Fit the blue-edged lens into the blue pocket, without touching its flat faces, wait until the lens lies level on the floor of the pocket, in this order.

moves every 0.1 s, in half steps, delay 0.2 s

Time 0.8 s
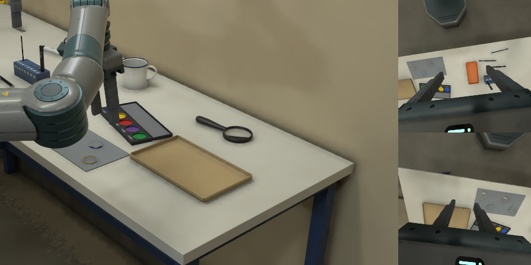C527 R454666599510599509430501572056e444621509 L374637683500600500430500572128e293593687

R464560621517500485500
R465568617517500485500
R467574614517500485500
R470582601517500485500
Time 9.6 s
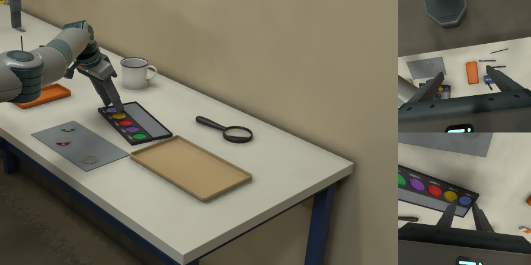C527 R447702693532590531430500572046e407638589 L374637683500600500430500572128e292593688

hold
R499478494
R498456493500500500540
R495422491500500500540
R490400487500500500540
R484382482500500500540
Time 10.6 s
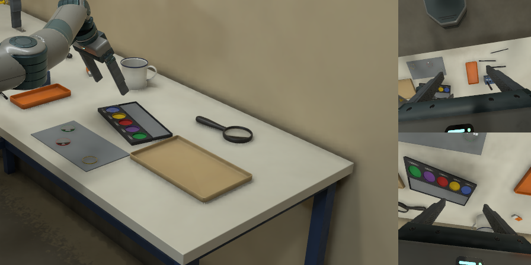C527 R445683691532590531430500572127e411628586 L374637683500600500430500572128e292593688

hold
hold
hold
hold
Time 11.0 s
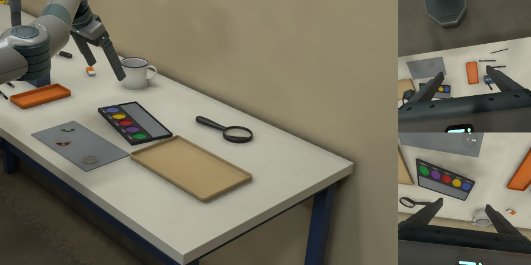C527 R443673689532590531430500572128e413622583 L374637683500600500430500572128e292593688

hold
hold
hold
hold
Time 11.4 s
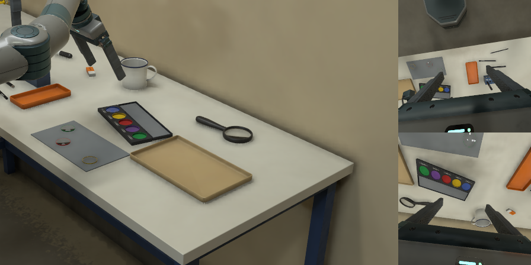C527 R443672689532590531430500572128e413622583 L374637683500600500430500572128e292593688

hold
hold
hold
hold
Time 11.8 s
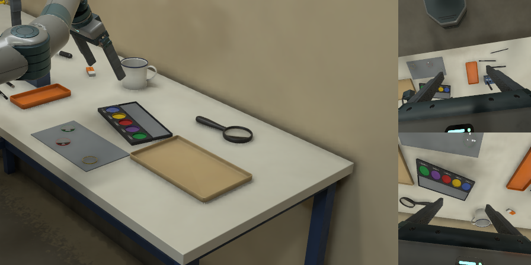C527 R443672689532590531430500572128e413622583 L374637683500600500430500572128e292593688

hold
hold
hold
hold
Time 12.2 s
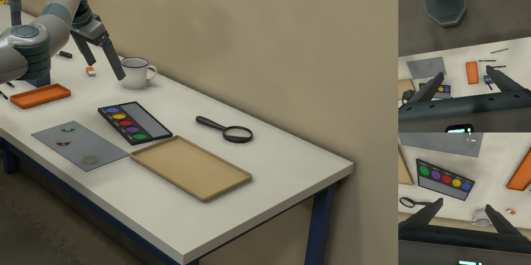C527 R443672689532590531430500572128e413622583 L374637683500600500430500572128e292593688

hold
hold
hold
hold
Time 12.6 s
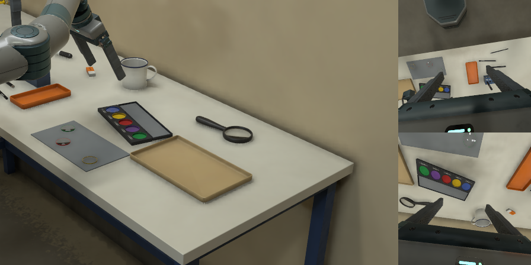C527 R443672689532590531430500572128e413622583 L374637683500600500430500572128e292593688

done
